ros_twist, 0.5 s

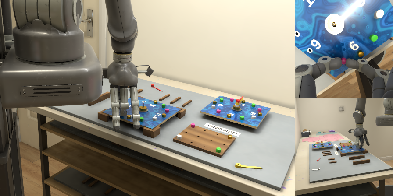R 270 242 46, 1 0 -100, -5 -100 0, 7, tips 0 -16 157, 30 117 163, 0 14 159, -30 115 165. Base. Camera 70 -727 487, 27 89 -36, 96 -26 6

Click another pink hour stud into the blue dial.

twist: {linear: {x: -0.001, y: 0.000, z: -0.015}, angular: {x: 0.00, y: 0.00, z: 0.00}}
gripper: {position: 0.000}
thumb: {thumb_x: 0.000, thumb_y: 0.002, thumb_z: -0.001}
index: {index_x: 0.000, index_y: -0.005, index_z: 0.005}
middle: {middle_x: 0.000, middle_y: -0.006, middle_z: -0.003}
ring: {ring_x: 0.000, ring_y: -0.003, ring_z: 0.004}
cmd_vel: {linear: {x: 0.000, y: 0.000}, angular: {z: 0.000}}
